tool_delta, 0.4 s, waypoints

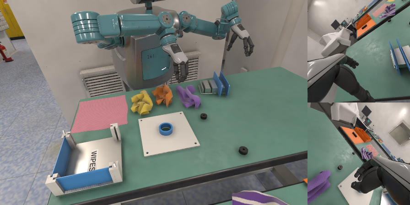R 81 330 636, 0 100 -1, 42 0 -91, 14, tips 15 32 125, 21 62 125, 4 61 125. L 436 344 924, 0 100 0, -56 0 83, 96, tips 15 12 123, 21 -106 124, 4 -106 125. Base. Camera 503, -5 57 82, 100 8 0

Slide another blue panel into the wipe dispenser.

R607478512500501450499t500499499i500500500m499499500 L500500500 B500500500
